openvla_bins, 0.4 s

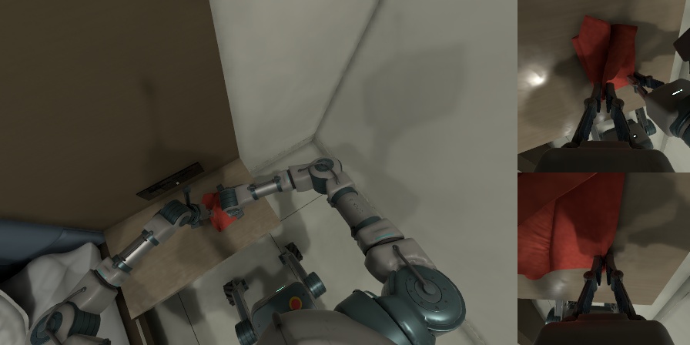R -96 173 885, 0 37 93, 78 -58 23, 6. L -199 166 812, 21 19 96, 93 -35 -13, 6. Base. Camera 1283, 0 -36 -93

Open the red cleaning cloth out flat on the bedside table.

132 117 89 126 112 85 16 128 125 98 105 106 149 20 128 128 128
